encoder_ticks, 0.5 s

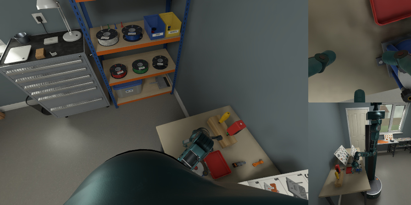R joints 59 -2 112 10 -72 165, 276 -292 96, 0 0 -100, -72 69 0, 78, tips 0 -48 152, 40 23 152, -41 24 153. Torso joints 828. Base. Camera 100 -19 861, 55 -13 -83, -23 -97 0
2721,2027,3323,2165,1234,3922,78,0,-48,152,40,23,152,-41,24,153,828,0,0,2048

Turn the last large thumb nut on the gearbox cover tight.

2760,1951,3400,2191,1227,3883,80,0,-49,152,42,24,152,-42,24,153,828,0,0,2048
